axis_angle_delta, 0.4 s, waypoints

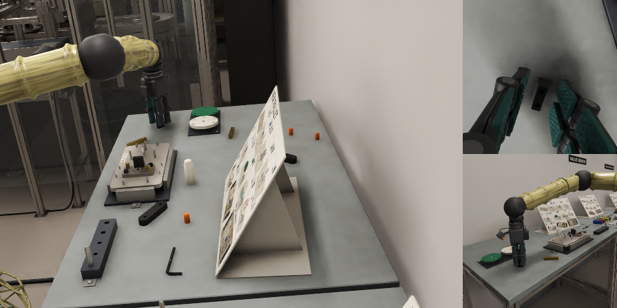R 821 -4 35, 0 0 -100, 31 -95 0, 35. Base. Camera 227 -1653 672, 42 80 -42, 86 -50 -8

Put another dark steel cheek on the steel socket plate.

position: -0.1 0.2 0.1; gripper: 0.0
base: 0.0 0.0 0.0
